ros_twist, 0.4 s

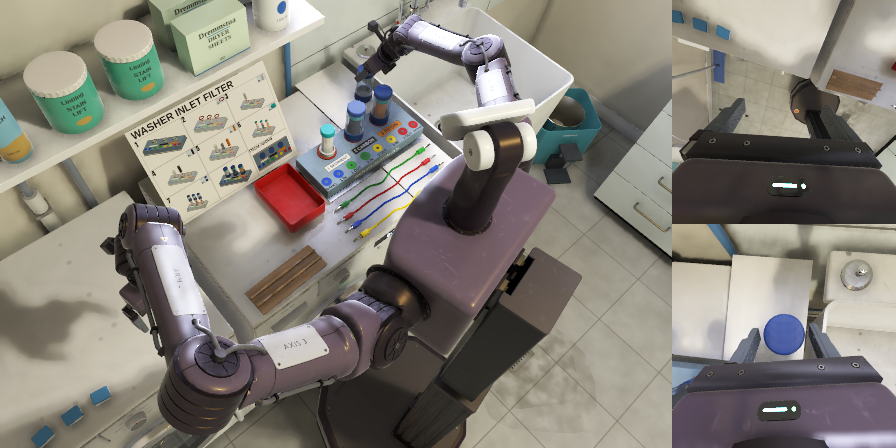R 634 -590 112, 50 -2 -87, -3 -100 0, 70. L 439 366 326, 0 0 -100, 0 -100 0, 110. Base. Camera -34 510 1320, 28 -43 -86, -79 -61 5

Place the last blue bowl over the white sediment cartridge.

right_twist: {linear: {x: 0.008, y: 0.000, z: -0.034}, angular: {x: 0.00, y: 0.00, z: 0.00}}
right_gripper: {position: 0.070}
left_twist: {linear: {x: 0.000, y: 0.000, z: 0.000}, angular: {x: 0.00, y: 0.00, z: 0.00}}
left_gripper: {position: 0.110}
cmd_vel: {linear: {x: 0.000, y: 0.000}, angular: {z: 0.000}}
